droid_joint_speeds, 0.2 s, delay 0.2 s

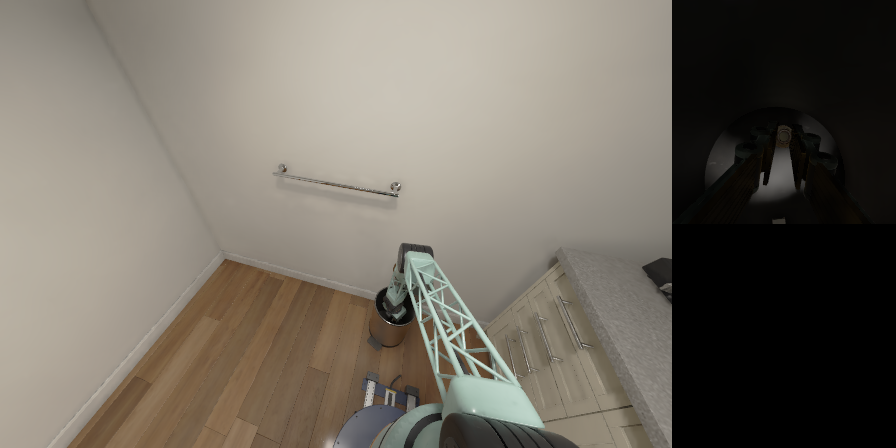R joints 10 113 64 -128 16 -8, 732 -194 115, 18 -25 -95, -81 -58 0, 17. Torso joints 170. Base. Camera 63 210 1604, 73 0 -69, 0 -100 0

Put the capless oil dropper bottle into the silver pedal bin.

[0.00, 0.05, -0.07, 0.07, -0.02, -0.07, 1.00, 0.000, 0.000, 0.000, 0.00]
